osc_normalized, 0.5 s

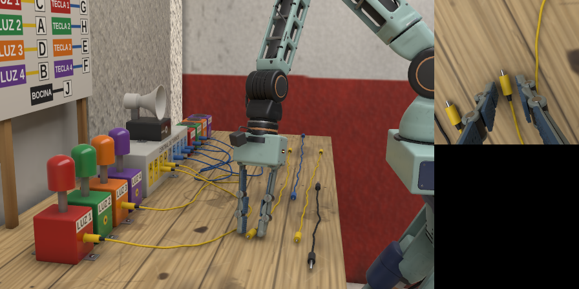R 403 182 825, 6 25 -97, 96 -28 -1, 30. Base. Camera 348 1149 1205, 13 -97 -22, -99 -14 1

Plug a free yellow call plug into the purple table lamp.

[0.000, 0.000, 0.000, 0.000, 0.000, 0.000, 1.00, 0.000, 0.000, 0.000]
